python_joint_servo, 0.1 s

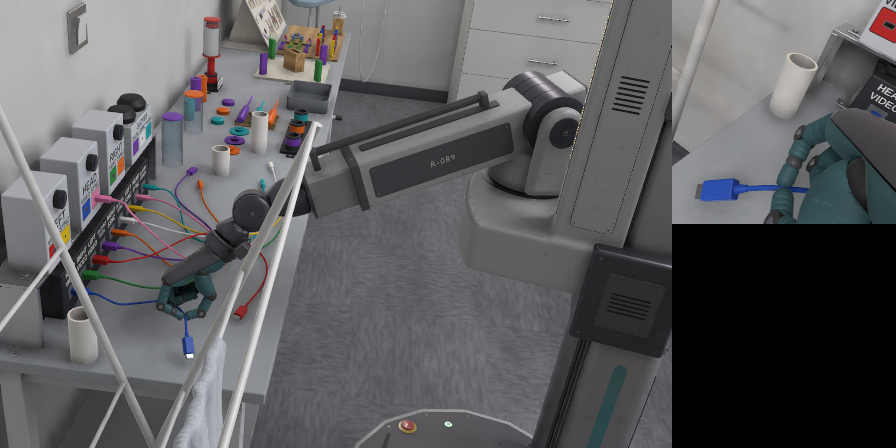R joints -30 69 59 20 -32 -2, 559 366 46, -12 28 -95, 92 40 0, 0, tips 19 40 103, 22 54 103, 7 33 70, -8 29 64, -17 31 57. Torso joints 701. Base. Camera 51 1366 874, 22 -85 -48, -95 -30 10
arm.servo_j([-0.518, 1.212, 0.059, 0.357, -0.553, -0.032])
arm.gripper.move(0.000)
arm.move_thumb(0.019, 0.040, 0.103)
arm.move_index(0.022, 0.054, 0.103)
arm.move_middle(0.007, 0.033, 0.070)
arm.move_ring(-0.008, 0.029, 0.064)
arm.move_little(-0.017, 0.031, 0.057)
torso.move(0.701)
base.move(0.000, 0.000, 0.000)

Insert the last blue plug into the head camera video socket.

arm.servo_j([-0.516, 1.213, 0.059, 0.347, -0.552, -0.021])
arm.move_thumb(0.018, 0.046, 0.099)
arm.move_index(0.021, 0.048, 0.099)
arm.move_ring(-0.009, 0.029, 0.063)
arm.move_little(-0.016, 0.031, 0.058)
